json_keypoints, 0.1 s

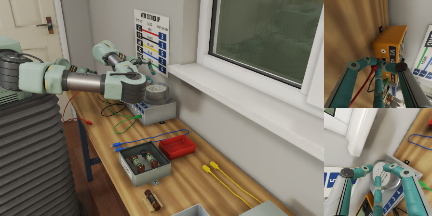R 565 -298 990, 73 -37 -57, -51 25 -82, 28, tips 0 -22 146, 19 11 147, -19 11 147. L 632 210 817, 69 -53 -50, 63 10 77, 4, tips 0 5 143, 12 -4 145, -11 -4 145. Base. Camera -237 -1085 1397, 67 59 -45, 67 -75 0
{"right": {"points": [477.2, -253.7, 1058.2, 577.4, -304.5, 1009.8, 553.1, -292.3, 970.4], "thumb": [0.0, -22.0, 146.3], "index": [18.9, 11.2, 147.0], "middle": [-18.9, 10.9, 146.9]}, "left": {"points": [549.3, 273.8, 876.5, 639.5, 211.7, 825.9, 624.3, 209.3, 807.5], "thumb": [0.0, 5.5, 143.4], "index": [12.4, -3.9, 145.2], "middle": [-10.8, -3.8, 144.9]}, "base": [0.0, 0.0, 0.000]}

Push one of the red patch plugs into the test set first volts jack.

{"right": {"points": [477.1, -253.9, 1058.2, 577.4, -304.7, 1009.8, 553.1, -292.5, 970.4], "thumb": [0.0, -22.1, 146.3], "index": [18.8, 11.3, 147.0], "middle": [-18.8, 10.8, 147.0]}, "left": {"points": [554.1, 264.4, 869.9, 645.2, 206.4, 816.7, 632.4, 203.7, 801.5], "thumb": [0.0, -1.1, 139.6], "index": [-11.9, 2.9, 129.7], "middle": [9.6, 3.9, 132.0]}, "base": [0.0, -0.2, 0.000]}
